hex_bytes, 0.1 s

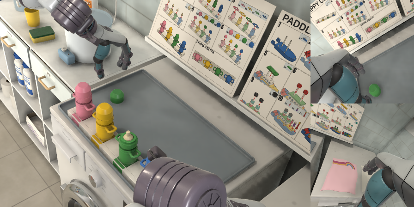R 160 609 327, 0 100 0, 97 0 26, 119, tips 21 -14 152, 30 130 154, 6 130 154. L -89 761 1022, 0 100 0, -73 0 -68, 63, tips 22 -16 153, 34 -99 155, 9 -99 154. Camera 912, 4 66 75, 100 -6 0

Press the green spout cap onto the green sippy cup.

7FF7FF8008008008000008008008008008008008008008007F97D08F680080080077F800800800800800800800800800
